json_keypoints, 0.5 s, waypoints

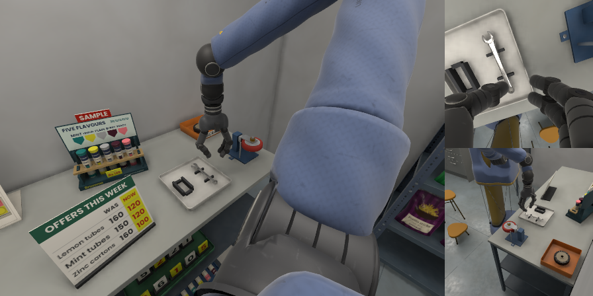R 416 -628 132, -1 -1 -100, -68 -73 1, 31, tips 0 -28 176, 15 26 178, -15 26 178. Base. Head -62 34. Camera 94 -86 581, 39 -73 -56, -88 -47 0
{"arm": {"points": [416.8, -627.3, 252.4, 433.1, -609.5, 132.1, 398.1, -647.0, 132.7], "thumb": [0.0, -27.8, 176.5], "index": [15.2, 26.0, 178.0], "middle": [-15.2, 26.0, 178.0]}, "base": [0.0, 0.0, 0.000], "head": [-1.084, 0.591]}

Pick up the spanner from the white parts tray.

{"arm": {"points": [420.8, -612.6, 214.6, 437.7, -594.0, 94.4, 402.4, -632.0, 94.8], "index": [15.2, 26.4, 178.1], "middle": [-15.2, 26.2, 177.9]}, "head": [-1.083, 0.591]}
